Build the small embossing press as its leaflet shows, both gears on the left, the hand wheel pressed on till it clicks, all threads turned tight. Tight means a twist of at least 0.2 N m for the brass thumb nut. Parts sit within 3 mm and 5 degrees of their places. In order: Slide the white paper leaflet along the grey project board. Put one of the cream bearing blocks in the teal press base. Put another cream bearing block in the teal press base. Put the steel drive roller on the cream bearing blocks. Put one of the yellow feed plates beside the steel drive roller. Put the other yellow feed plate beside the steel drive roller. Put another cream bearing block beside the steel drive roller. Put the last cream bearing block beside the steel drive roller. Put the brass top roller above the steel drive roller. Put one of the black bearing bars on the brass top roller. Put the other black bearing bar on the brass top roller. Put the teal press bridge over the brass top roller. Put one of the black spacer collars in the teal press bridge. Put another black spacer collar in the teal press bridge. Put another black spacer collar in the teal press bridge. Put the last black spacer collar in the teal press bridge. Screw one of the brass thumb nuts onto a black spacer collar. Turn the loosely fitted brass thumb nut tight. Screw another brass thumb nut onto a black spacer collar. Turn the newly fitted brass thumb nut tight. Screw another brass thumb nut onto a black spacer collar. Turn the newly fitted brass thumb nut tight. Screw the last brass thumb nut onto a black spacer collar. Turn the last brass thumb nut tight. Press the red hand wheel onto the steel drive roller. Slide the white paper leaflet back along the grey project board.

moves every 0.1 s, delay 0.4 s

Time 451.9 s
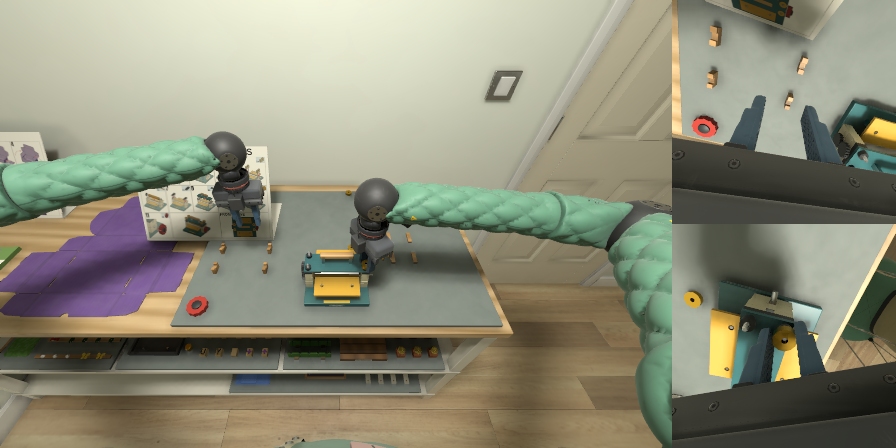C545 R520637349500600500553500415023e644587333 L440626376501600500600499509039e332566311

R500499499500504500500
R500499499500505501500
R500499499500506501500
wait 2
R501499499500502500510
R501499499500502500506
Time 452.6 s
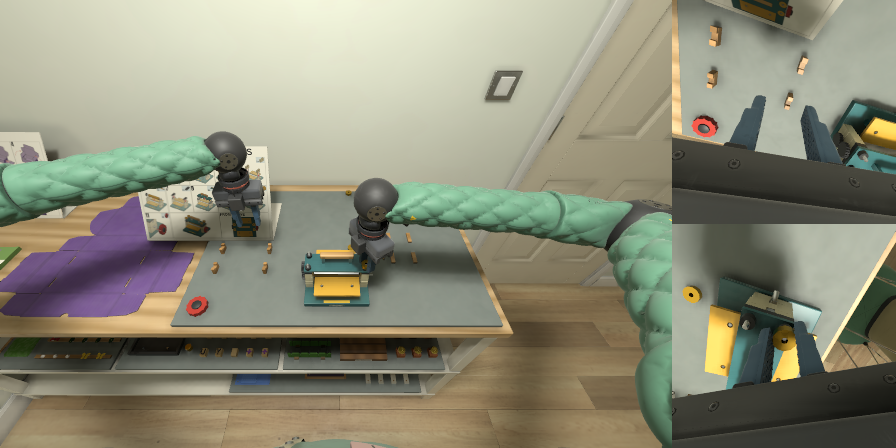C545 R520637349500600500552500415023e644587333 L440626376501600500600499509039e332566311

hold
hold
hold
hold
hold
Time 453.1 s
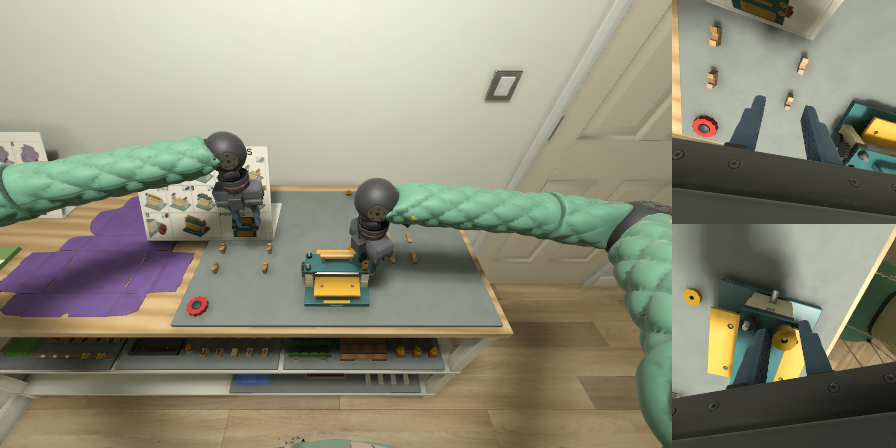C545 R520637349500600500550500413033e644588333 L440626376501600500600499509039e332566311

hold
R501497499
R501490499
R501481502501498500500
R501474512501491500500
R502473526500483500500e496480509 L502499499
R504486541500473500500e496482508 L509501500
R505503551500466500510 L518504501
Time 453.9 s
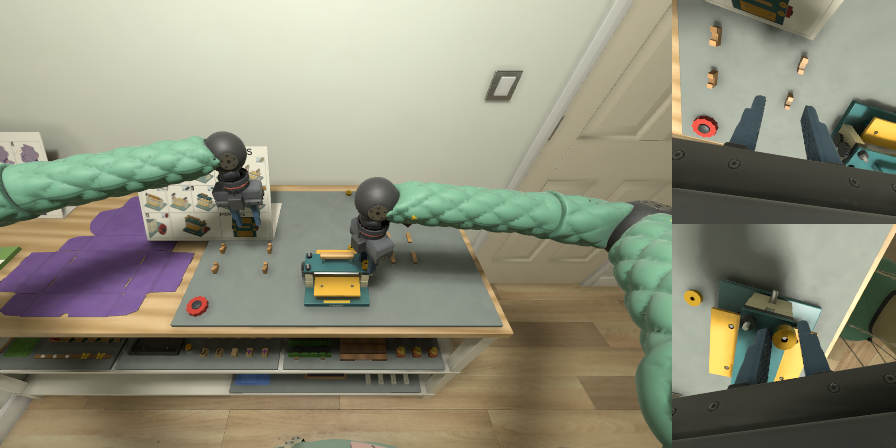C545 R520636349500600500549500413029e644587333 L440626376501600500600499509039e332566311

R505513557500463500500 L533509502
R505514560501461500500 L546513503
R505514560501461500500 L555516504
R506514560501461501500 L557517504e543516540
R505514560501460501500 L559517503e547515540
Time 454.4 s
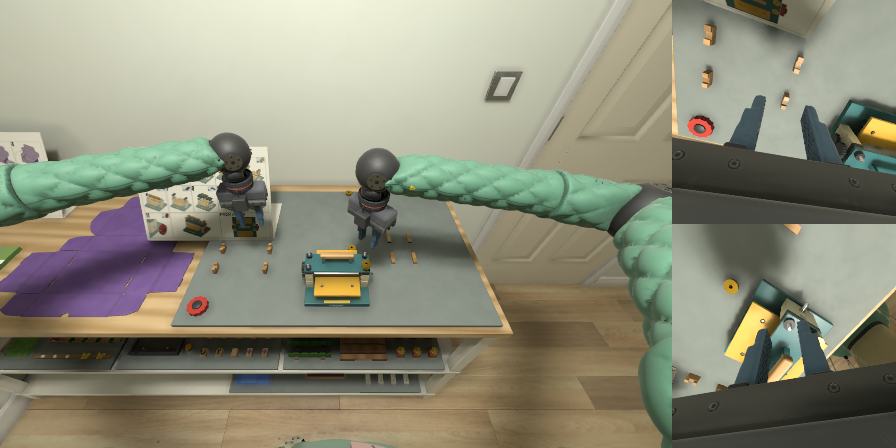C545 R521628365500600500576500435030e644579336 L443628377501600500600499509039e334567314

R505514561501460500500 L559517503e549515538
R504514560501460500500 L558518503e552518535
R504514561501460500500 L558518504e552518532
R504514560502461501500 L557517504e553518529
R504514560502460500500 L558517504e553518526
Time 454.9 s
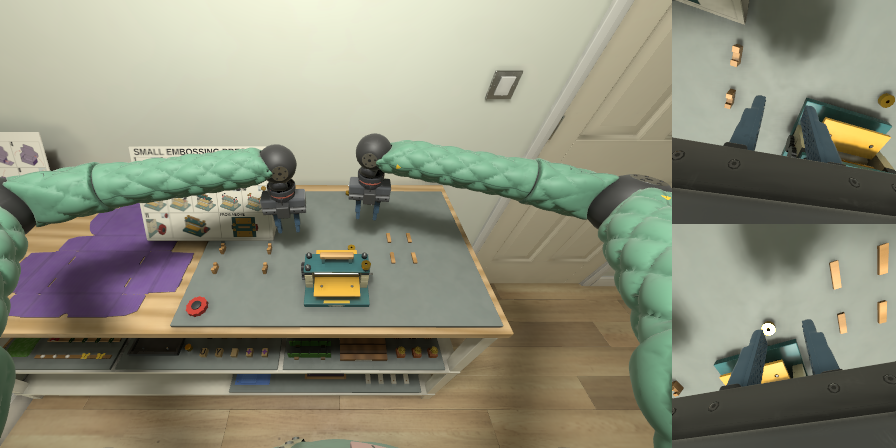C545 R523636396499600499600501499039e637578341 L469636379500600500600500509039e352573331

R504514560501460500500 L554517503e551518522
R503514560501460500500 L546517503e545516517
R503514556501463500500 L529518501
R502513547502468500500 L512516500
R501515530502479500500 L502510499
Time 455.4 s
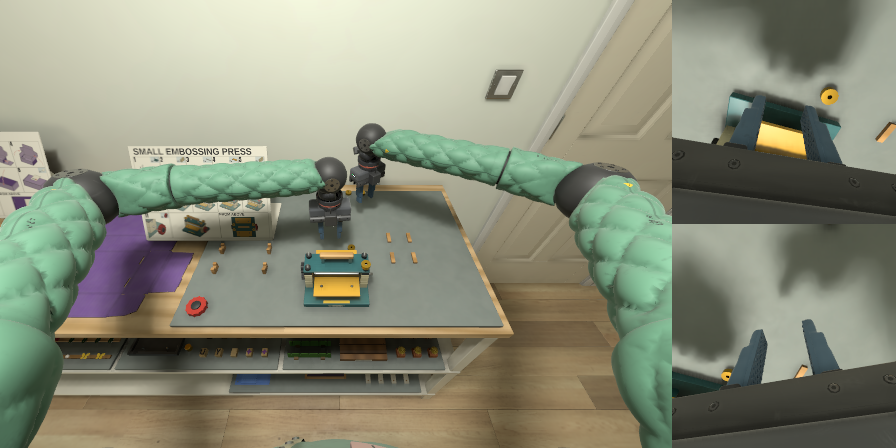C545 R524644427499600499577501563039e624577348 L498646381500600499600500509039e377581347

R500516513501490500500
R500511503
R500504500
R499500499501500500500
hold
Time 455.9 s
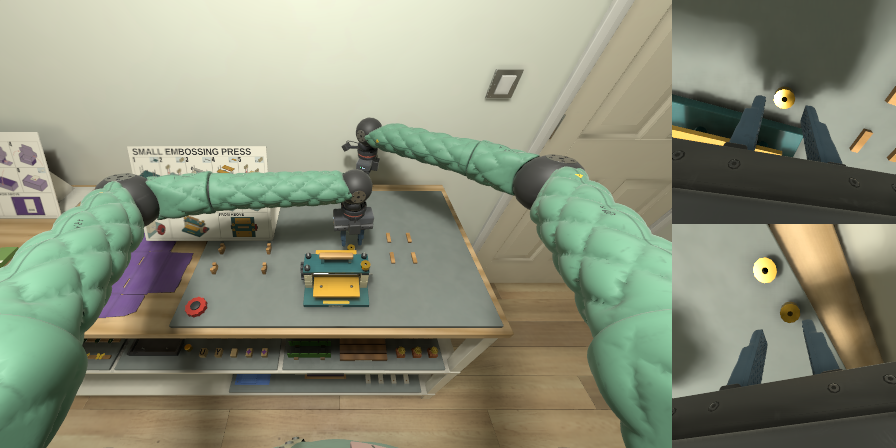C545 R526652452499600499529501596039e607577355 L512655382500600500600500509039e390586351

hold
hold
R499498498 L499499499
R498498498 L498499499
hold
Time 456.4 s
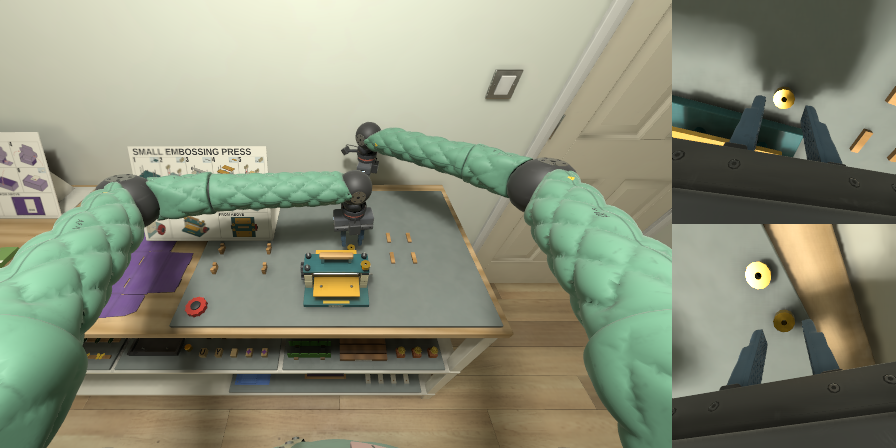C545 R526655453499600500527500596039e606579356 L512655382500600500600500509039e390587351

L499498499
R499498499
hold
L500501499
L501507499
L501512499
L501513499
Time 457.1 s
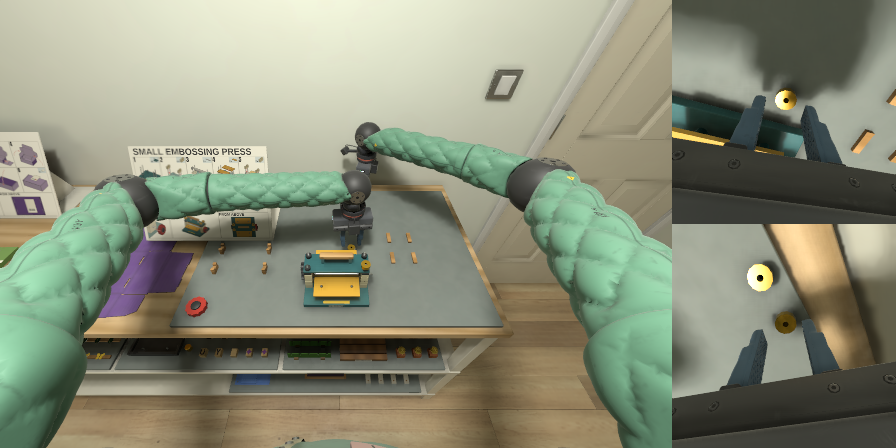C545 R525655453499600500527500596039e606579356 L511655382500600500600500509039e390587351

L500511499
L500506499
L500501499500500500471
L500499499
hold
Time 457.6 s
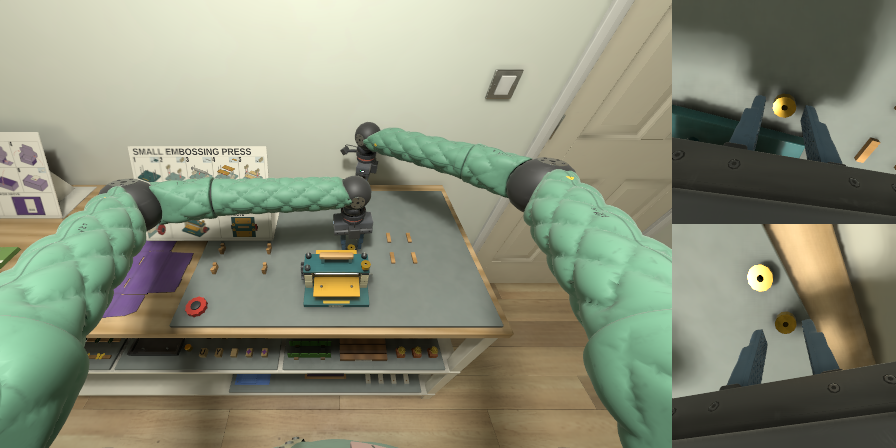C545 R525655453499600500527500596039e606579356 L512660382500600500600500509039e390589350

hold
hold
hold
L500495499
L500487499
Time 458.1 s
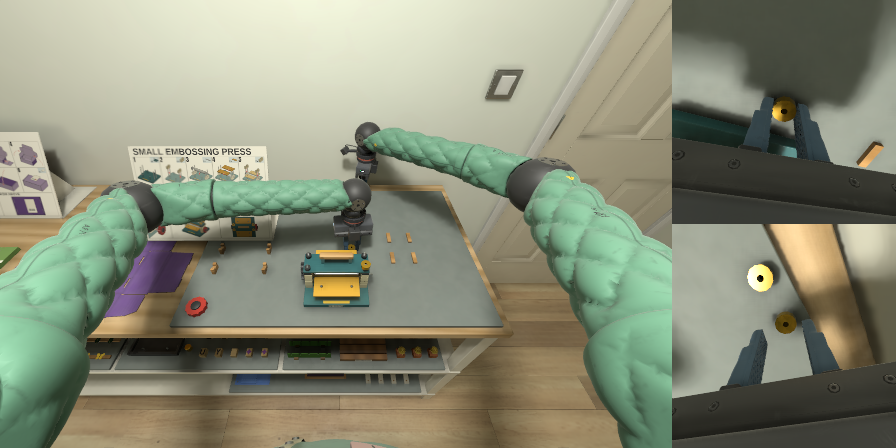C545 R525655453499600500527500596039e606579356 L512661382500600500600500509023e391590350

L499473499e501488504
L498458498500499500500e499480505
L495446495501495500500e495476504
L490441488500489500500e489477501
L482446479500481500500e483481497
L474453470499472500500
L467464462499464500500
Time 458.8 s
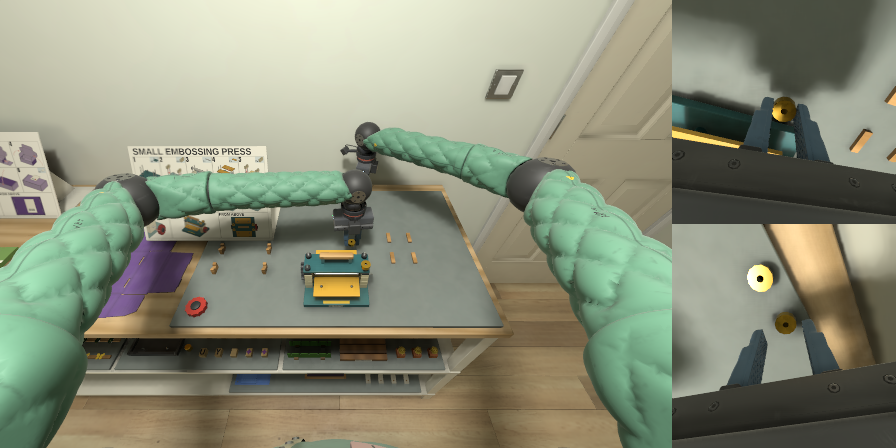C545 R525655453499600500527500596039e606579355 L512652382500600500600500509023e390585351

L462474458499459500500
L460482455499456500500e461501477
L459487454499455500500
L464495460499460501500
L471510467499468501500
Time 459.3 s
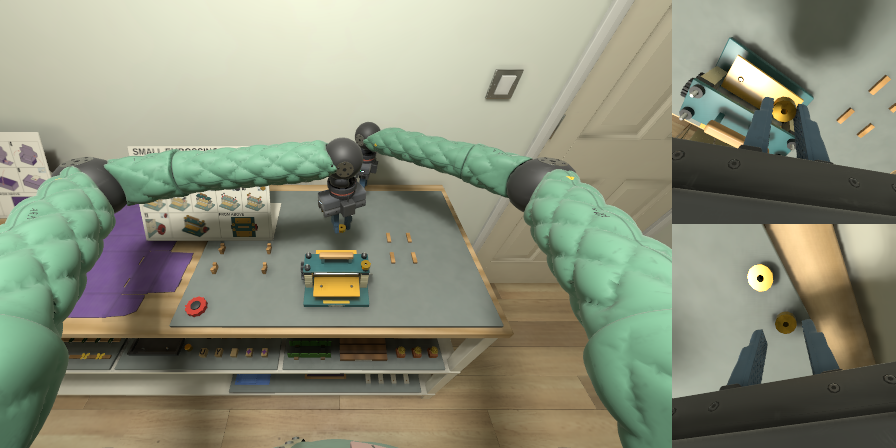C545 R525655453499600500527500596039e606579356 L502627371501600500589499546023e378575348

L481521477499478501500
L491524487500489500500
L498518496500496500500
L501509498
hold
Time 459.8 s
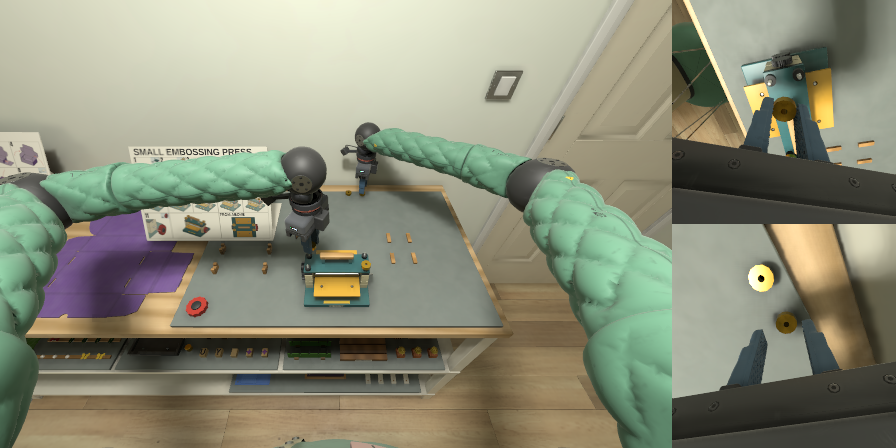C545 R525655454499600500527500596039e606579356 L484623351500600500538500593023e360577336

hold
hold
hold
L502499500
hold
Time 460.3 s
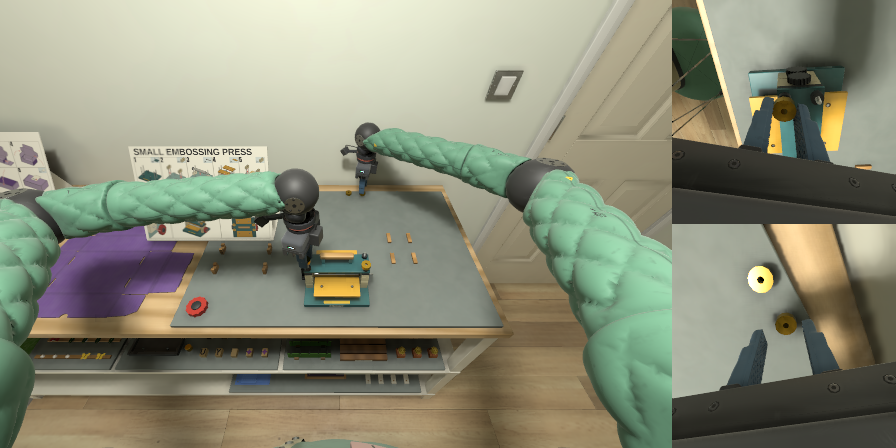C545 R525655453499600500527500596039e606579356 L481631348500600500528500596023e357582332

L502498499
hold
hold
hold
L501500499
L502502499
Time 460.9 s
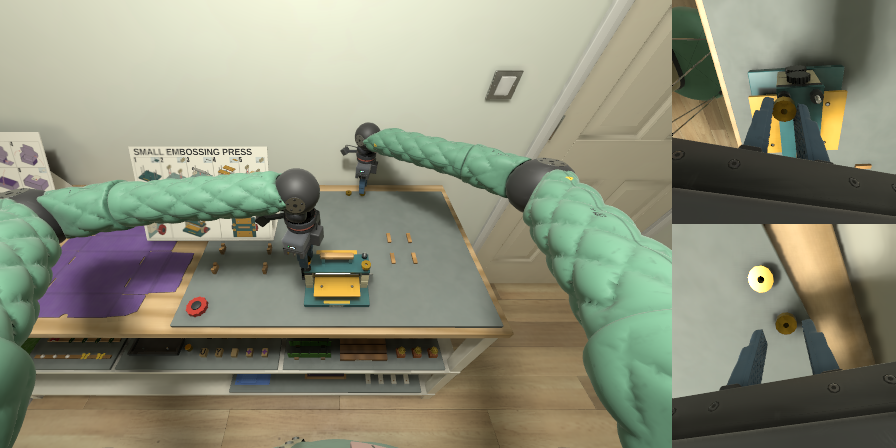C545 R525655454499600500527500596039e606579356 L481631348500600500528500596023e357582333

L502503499
L502503499
L502503498
L501503498e501500501
L501503499
L500502499
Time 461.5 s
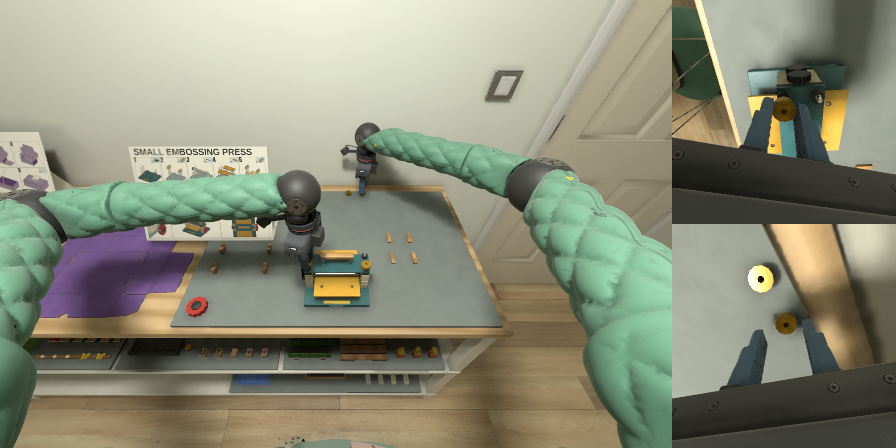C545 R525655454499600500527500596039e606579356 L482632348500600500528500596023e358583333

L501502499
L501502499
L501502499
hold
hold
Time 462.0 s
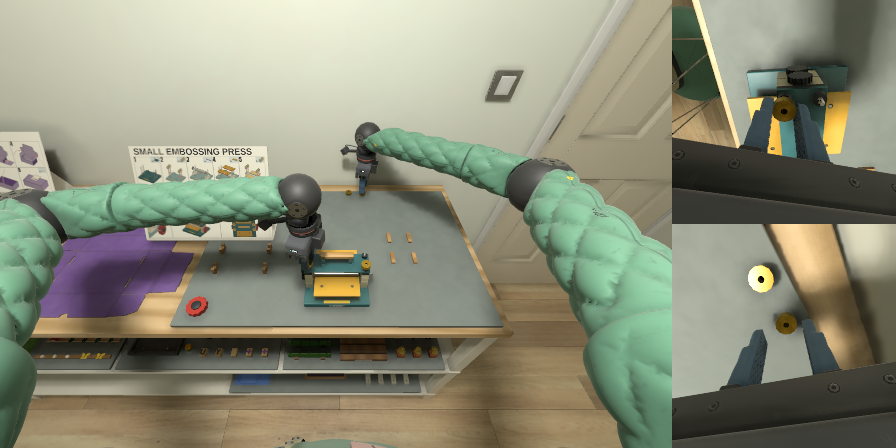C545 R525655454499600500527500596039e606579356 L482634348500600500528500596023e358583333

L501501499501523500500
L501501499501546500500
L501501499500558500500e499490503
L501501499500558500500
L501501500500558500500e502488504
L502501500500559500500
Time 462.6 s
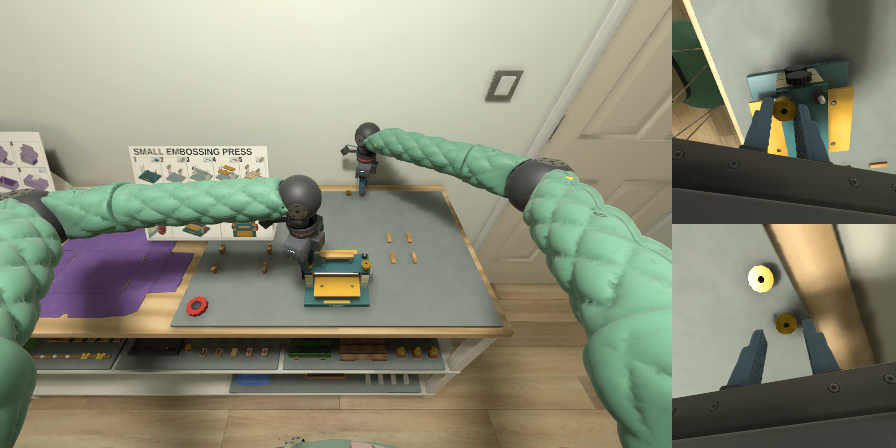C545 R525655454499600500527500596039e606579356 L482635348500600500547500588023e358583333

L502501500501560500500
L502501500501559500500e501491503
L503501500500559500500
L503501499500558500500e502489504
L503501499500559499500
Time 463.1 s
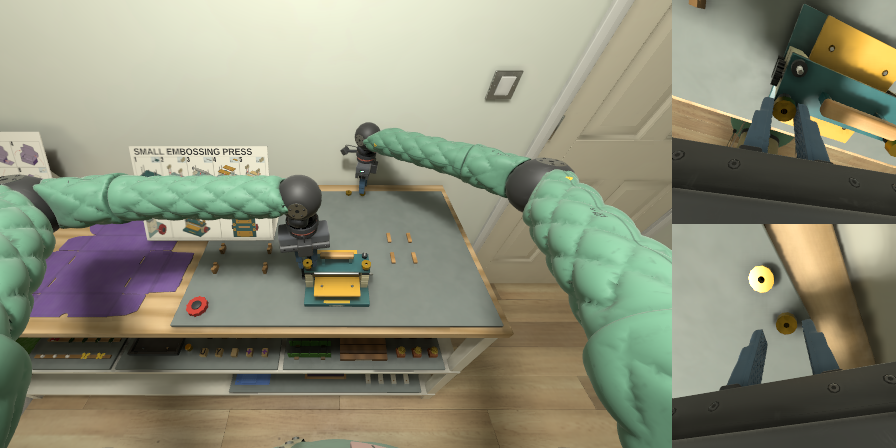C545 R525655454499600500527500596039e606579356 L482635348500600500600500506023e358576335

L503501498500559499500
L503501498500560499500e503491503
L503501498500560500500
L503501498500560500500
L502501498500558500500
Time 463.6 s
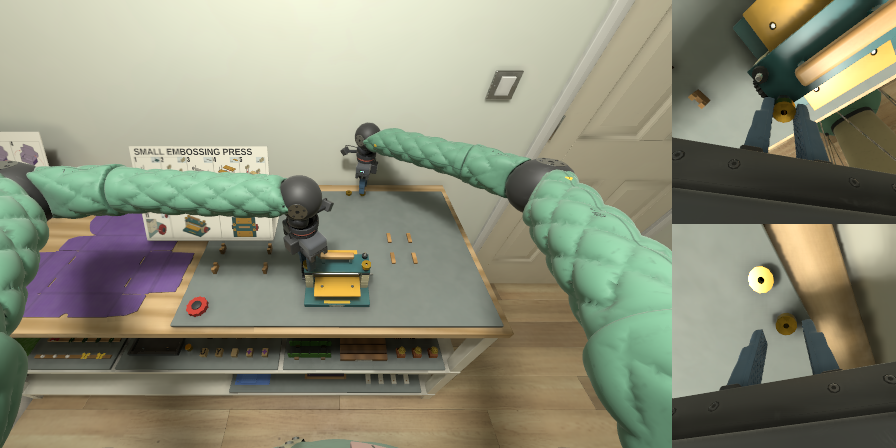C545 R526655454499600500527500596039e606579356 L482635348500600500556500417022e358570336

L502501498500559499500e503491502
L502501498500560500500
L502501498500559500500
L502501498500559500500
L502501498500560500500e504492503
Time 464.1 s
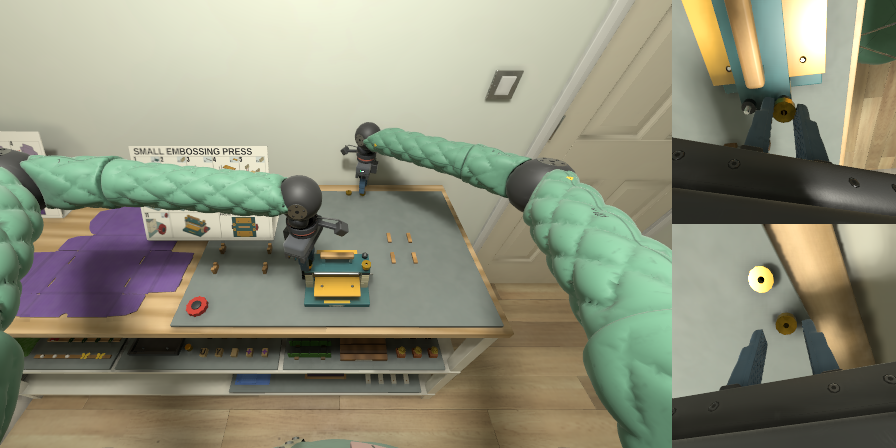C545 R526655454499600500527500596039e606579356 L482635348500600500457500410022e358565337

L502501498500560500500
L502502498500559500500
L502502498500559500500e502494502
L502502498500559500500
L502502498500558500500
